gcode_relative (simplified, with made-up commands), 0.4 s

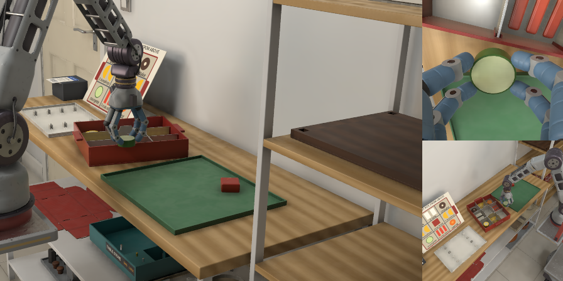R 741 197 95, 0 -1 -100, 100 1 0, 38, tips 19 -27 146, 18 27 146, -18 28 147, -18 -27 147. Base. Camera -50 -1326 657, 55 77 -31, 82 -57 4

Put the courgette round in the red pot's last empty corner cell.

G91 G1 X-23.3 Y63.2 Z0.0 A0.0 B0.0 C0.0 S34.8
